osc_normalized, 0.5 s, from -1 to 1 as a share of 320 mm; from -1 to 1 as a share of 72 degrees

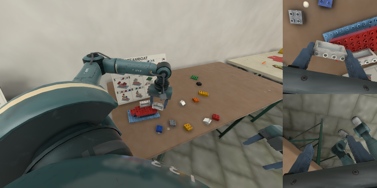R 513 -129 841, -18 15 -97, -59 -80 -2, 72. L 396 284 868, 0 0 -100, -53 85 -1, 63. Base. Head 50 40. Camera 85 65 1257, 50 58 -64, 76 -65 0

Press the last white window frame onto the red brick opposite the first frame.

[0.000, 0.000, 0.000, 0.000, 0.000, 0.000, -0.31, -0.137, 0.090, -0.012, -0.001, -0.005, 0.389, 0.05, 0.000, 0.000, 0.000, 0.000, 0.000]
